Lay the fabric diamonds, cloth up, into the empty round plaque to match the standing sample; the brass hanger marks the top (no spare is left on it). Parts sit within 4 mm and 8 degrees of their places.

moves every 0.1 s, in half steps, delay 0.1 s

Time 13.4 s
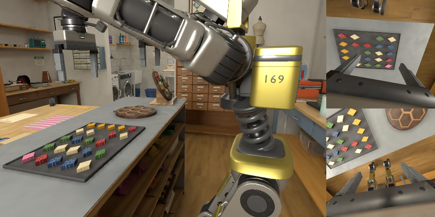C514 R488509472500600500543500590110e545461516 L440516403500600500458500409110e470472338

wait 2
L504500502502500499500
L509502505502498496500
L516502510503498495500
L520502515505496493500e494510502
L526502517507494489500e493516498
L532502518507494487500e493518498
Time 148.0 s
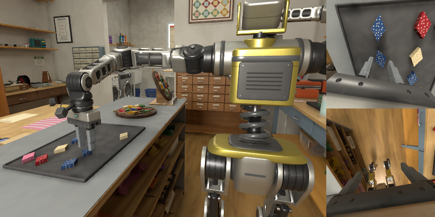C514 R630509512500600500596500472110e683462464 L438575406500600500415500553041e459500472

L500508500
L500502500
hold
L500500500500500500486
hold
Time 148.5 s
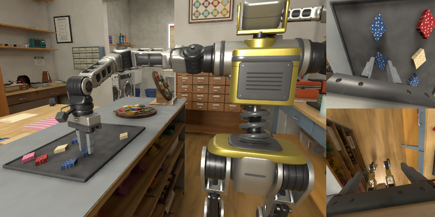C514 R630509512500600500596500472110e683462464 L438576406500600500416500554029e459500471

L500496500
L500478500
L502460506
L508450527
L515450552500502500500
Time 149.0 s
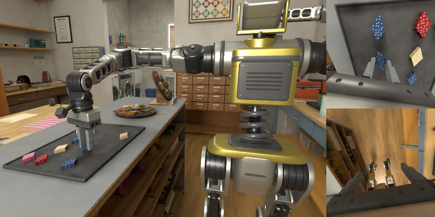C514 R630509512500600500596500472110e683462464 L438571407500600500416500554029e461497475

L524462578
L529476597500502500500
L532486605
L532492605499502498500
L531496606
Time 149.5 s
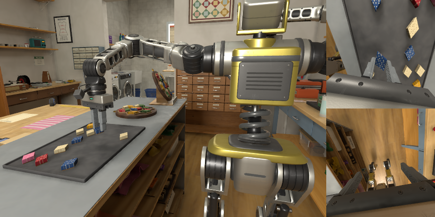C514 R630509512500600500596500472110e683462464 L445563430499600500416499555029e474482495

L531498606502502499500
L532498605502504499500
L532496605
L532496608
L532496608500502500500
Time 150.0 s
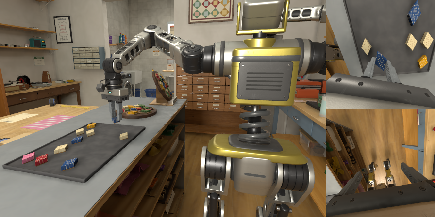C514 R630509512500600500596500472110e683462464 L454562459500600500418500557029e496473510

L532496605
L532498605502502499500
L531498606502502499500
L531496606
L531496606502502499500
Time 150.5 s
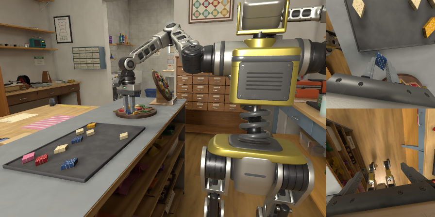C514 R630509512500600500596500472110e683462464 L463562487500600500419500558029e520472518

L531496606
L533496606500502500500
L533498606500504500500
L532498608
L531498606e540512502
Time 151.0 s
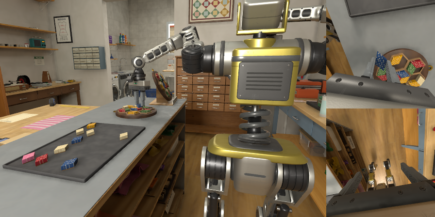C514 R630509512500600500596500472110e683462464 L472561516500600499420501560029e538476521

L532498605503502500500e531512501
L531502603e525518503
L528508593500502500500
L522514579500502500500
L515522554
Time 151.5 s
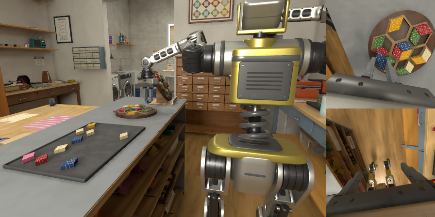C514 R630509512500600500596500472110e683462464 L480562542500600499421500561029e544482522

L511528533502502499500
L504524515
L499516506
hold
hold
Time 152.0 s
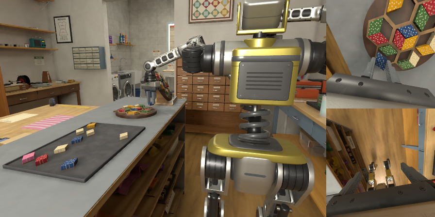C514 R630509512500600500596500472110e683462464 L482567549500600500422500562029e543486523

hold
hold
L500500500
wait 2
L500508500
L500516503500502500500
L498518501
L498516501
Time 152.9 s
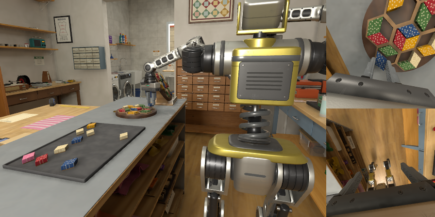C514 R630509512500600500596500472110e683462464 L482569549500600500422500563029e543487523

L499512498
L498510497
L499510498
L500510500
L500508500
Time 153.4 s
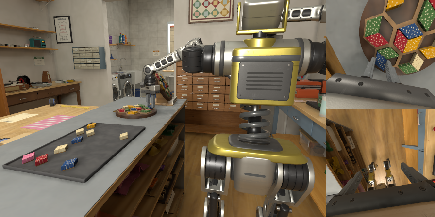C514 R630509512500600500596500472110e683462464 L481573549500600500422500563029e542489524

L500506500500500500510
L500504500500500500507
hold
hold
hold
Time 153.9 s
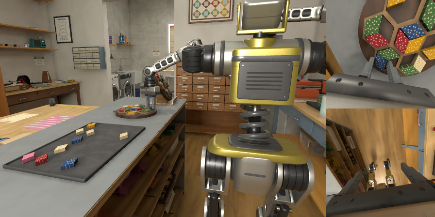C514 R630509512500600500596500472110e683462464 L481574549500600500422500563036e542489524

hold
L499482496500500500505
L496464485
L489464460500502500500
L482474435500504500500
L476482415500506500500e488464492
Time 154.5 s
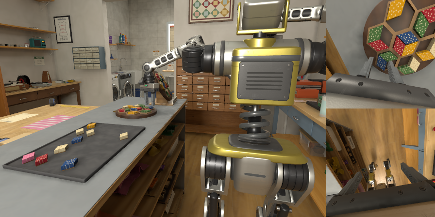C514 R630509512500600500596500472110e683462464 L479567541500600500423500564041e543484522

L471488403
L470494398500504500500
L470496398498506501500
L469498397
L469498397500504500500
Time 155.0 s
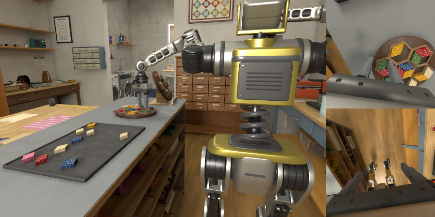C514 R630509512500600500596500472110e683462464 L471565514500600500426500567041e534477521

L470498398500504500500
L470498398500506500500
L470498398498506501500e428486486
L469498397497504500500
L469496397499504498500
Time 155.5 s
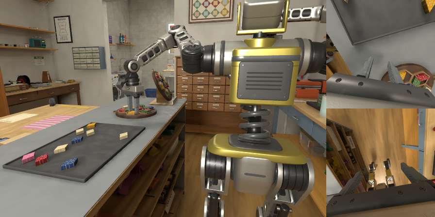C514 R630509512500600500596500472110e683461464 L462564486500600500429500571041e516473518

L470496398500506500500
L470498398
L470498398498504501500
L469498400498506501500
L469498400500506500500
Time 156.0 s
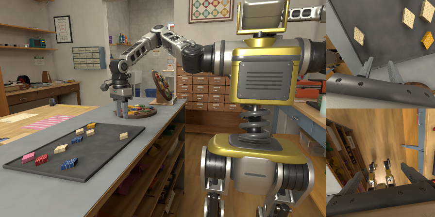C514 R630509512500600500596500472110e683461464 L454564459500600500432500574041e493475509

L469496397500504500500
L469496397498504501500
L470498398498506501500
L470498398
L470498398500504500500
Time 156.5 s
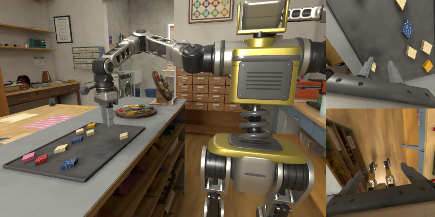C514 R630509512500600500596500472110e683461464 L446563432500600500436500577041e473483493

L470498398500504500500
L470498398498504501500
L469498397498506501500
L469500397
L470502401500504500500
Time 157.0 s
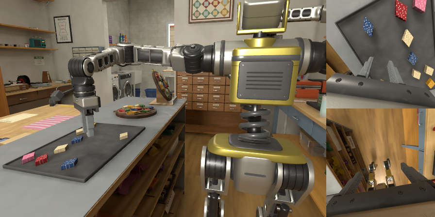C514 R630509512500600500596500472110e683461464 L437562404500600500439500580041e460499472

L473508412500504500500
L479514425500506503500
L483522447500504503500
L489528467498504501500
L494524487
